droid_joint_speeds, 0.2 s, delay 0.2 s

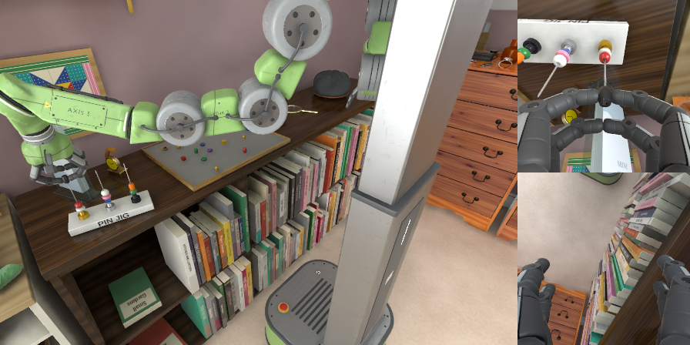R joints 62 -30 80 60 124 143 37, 252 -524 86, 0 -1 -100, 91 41 0, 126, tips 18 -74 147, 18 74 147, -18 74 147, -18 -74 147. L joints 54 24 48 36 64 -124 -110, 490 612 151, 36 -10 -93, 26 97 0, 9, tips 18 14 131, 18 -12 131, -18 -7 128, -18 6 128. Torso joints 774. Base. Camera -303 665 549, 61 -57 -55, -69 -72 -3

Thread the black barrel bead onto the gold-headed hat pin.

[0.00, 0.00, 0.00, 0.00, 0.00, 0.00, 0.00, 0.00, 0.000, 0.000, 0.000, 0.000, 0.000, 0.000, 0.000, 0.000, 0.000, 0.000, 0.000, 0.000, 0.00, 0.00, -0.27, 0.04, -0.19, 0.33, -0.26, 1.00, 0.000, 0.000, 0.000, 0.000, 0.000, 0.000, 0.000, 0.000, 0.000, 0.000, 0.000, 0.000, 0.000, 0.000, 0.000, 0.00]
